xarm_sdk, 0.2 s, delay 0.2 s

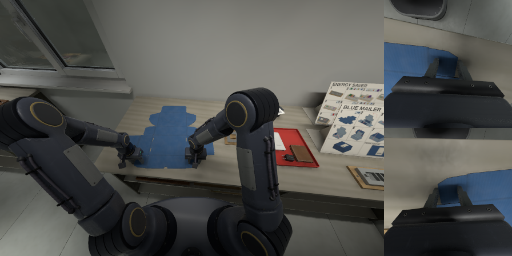R 376 -13 814, 0 6 -100, 1 100 6, 46. L 375 317 814, 0 -6 -100, 0 100 -6, 46. Base. Head 0 50. Camera 48 1 1514, 64 0 -77, 0 -100 0
right.set_servo_cartesian([376.1, -12.5, 814.0, 176.7, -0.3, 179.6])
right.set_gripper_position(358)
left.set_servo_cartesian([375.1, 316.8, 813.9, -176.8, -0.2, 179.9])
left.set_gripper_position(352)
base.move(0.0, 0.0, 0.0)
head.move(0.0, 50.1)

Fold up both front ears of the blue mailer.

right.set_servo_cartesian([376.5, -7.2, 823.6, 175.5, -0.1, 179.8])
right.set_gripper_position(341)
left.set_servo_cartesian([375.9, 310.4, 823.5, -175.7, 0.0, 179.5])
left.set_gripper_position(333)
base.move(0.1, 0.0, 0.0)
